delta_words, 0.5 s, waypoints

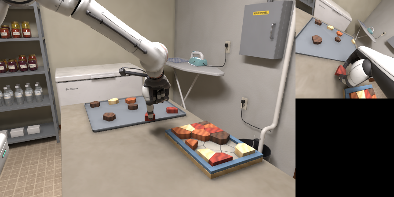R 8 350 849, -1 100 0, 8 0 100, 14, tips 21 42 176, 22 93 178, 10 64 91, -14 60 81, -30 58 74. Base. Camera 1283, -1 32 95, 100 2 0

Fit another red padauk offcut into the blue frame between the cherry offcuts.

R right 60 near 58 cw 35 tipright 1 close 14t500506499i501494499m500500500r500500499l501500500 B500500500
